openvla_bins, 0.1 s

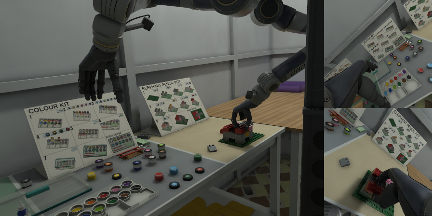R 360 88 1109, 8 97 21, -65 -11 75, 26, tips 15 27 124, 24 68 125, 6 68 125, -10 43 56, -22 42 51. L -140 -29 637, 9 97 21, 65 10 -75, 96, tips 15 12 123, 21 -106 124, 4 -106 125, -13 -107 122, -28 -104 102. Base. Camera 422, -9 -97 -21

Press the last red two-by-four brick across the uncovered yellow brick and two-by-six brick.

128 131 128 128 128 128 29 128 128 128 128 128 128 128 128 128 128 128 128 128 128 128 128 128 128 128 128 128 255 128 128 128 128 128 128 128 128 128 128 128 128 128 128 128 128 128 128
